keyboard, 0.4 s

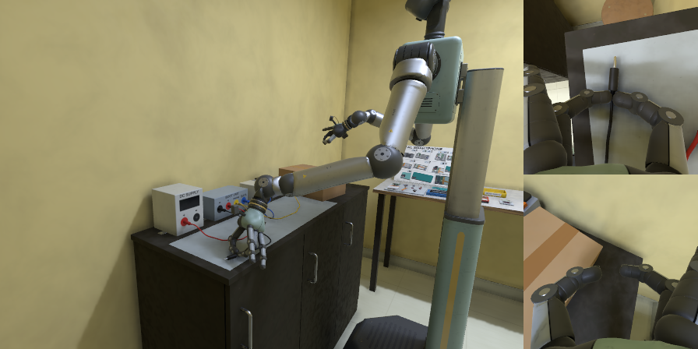R 361 132 1656, -69 57 43, 25 -37 89, 21, tips 0 -20 129, 23 102 129, 0 18 131, -23 103 129. L -68 405 774, -36 79 -49, -67 14 72, 0, tips 0 12 128, 23 -91 138, 0 -6 131, -23 -89 139. Base. Camera 1270, 0 20 98, 100 -1 0

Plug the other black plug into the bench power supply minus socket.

R> a1 L> r14 s1 x1 thumb 0 -4 -3 index 0 -2 -1 middle 0 7 -5 ring 0 -2 -1
